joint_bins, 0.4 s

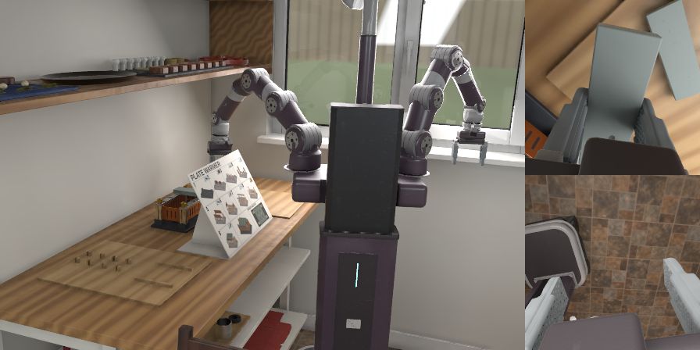R joints 47 18 6 112 0 44 -47, 304 -450 236, 0 0 -100, 0 -100 0, 94. L joints 46 47 4 84 -3 44 -21, 387 541 136, -2 3 -100, 39 -92 -4, 46. Torso joints 726. Base. Camera -1826 182 717, 96 8 -26, 8 -100 2

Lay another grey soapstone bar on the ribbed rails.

128 128 128 128 128 128 128 255 166 130 127 121 125 134 140 99 128 128 128 128
